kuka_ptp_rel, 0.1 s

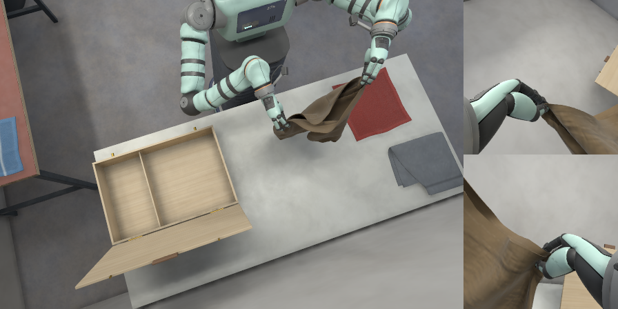R joints 64 35 -28 123 60 -118 128, 520 -73 1277, 54 45 -71, 84 -38 39, 0, tips 10 41 100, 19 47 105, 0 47 104. L joints 85 54 -20 103 88 -87 57, 518 120 1467, 57 -34 -75, -66 37 -66, 0, tips 17 -41 102, 19 -46 106, 6 -41 103. Torso joints 335. Base. Camera 749 -350 2243, -19 7 -98, 32 95 1

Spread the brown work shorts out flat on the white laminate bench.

R: PTP_REL {A1 1.45, A2 1.29, A3 0.67, A4 -0.05, A5 2.94, A6 -0.75, A7 -2.48}
R: SET_middle({middle_x 0.3, middle_y -1.0, middle_z -0.1})
L: PTP_REL {A1 -1.48, A2 0.87, A3 0.71, A4 1.65, A5 0.07, A6 -1.07, A7 1.38}
